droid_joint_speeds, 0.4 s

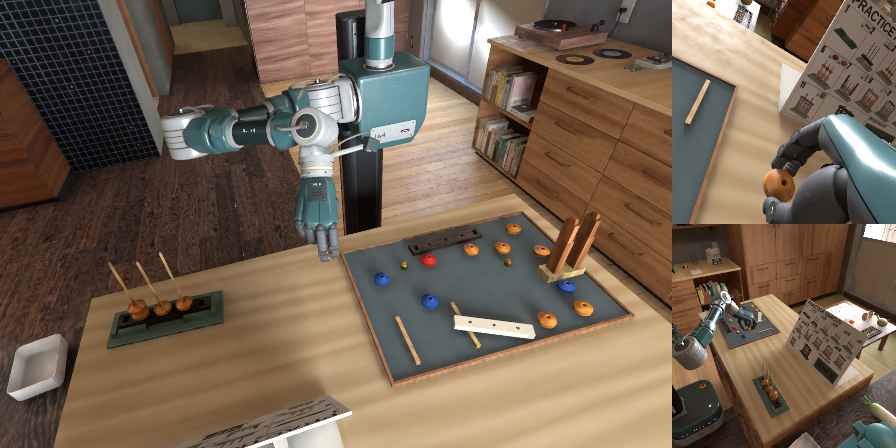R joints 107 78 -92 130 67 -86 70, 461 -275 948, 1 1 -100, 95 -32 1, 26, tips 15 27 124, 23 67 125, 6 69 125, -10 42 58, -22 41 52. Torso joints 564. Base. Camera 980 -398 1444, -74 20 -64, 30 95 -6

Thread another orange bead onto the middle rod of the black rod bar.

[0.06, 0.53, 0.23, -0.31, 0.33, 0.14, -1.01, 0.89, 0.000, 0.000, 0.000, 0.000, 0.000, 0.000, 0.000, 0.000, 0.000, 0.001, 0.001, 0.003, -0.001, 0.000, 0.003, 0.000, 0.000, 0.000, 0.000]
